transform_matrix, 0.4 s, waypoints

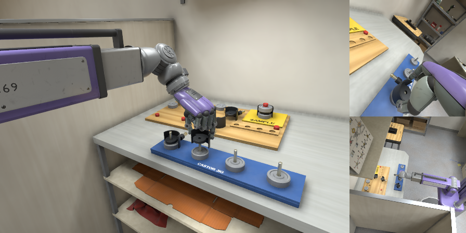R 632 -152 92, 3 1 -100, 0 -100 -1, 28, tips 15 11 123, 15 76 123, 7 32 70, -8 29 65, -17 31 57. Base. Camera 167 -401 365, 74 55 -39, 57 -82 -7
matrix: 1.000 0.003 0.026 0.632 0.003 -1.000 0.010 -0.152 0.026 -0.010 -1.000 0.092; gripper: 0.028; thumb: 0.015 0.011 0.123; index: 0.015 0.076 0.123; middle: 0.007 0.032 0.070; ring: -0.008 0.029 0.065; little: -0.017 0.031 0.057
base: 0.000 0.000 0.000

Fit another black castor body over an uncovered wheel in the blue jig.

matrix: 1.000 0.003 0.026 0.632 0.003 -1.000 0.011 -0.152 0.026 -0.010 -1.000 0.085; gripper: 0.013; thumb: 0.016 0.036 0.117; index: 0.018 0.048 0.117; ring: -0.008 0.028 0.064; little: -0.016 0.031 0.058
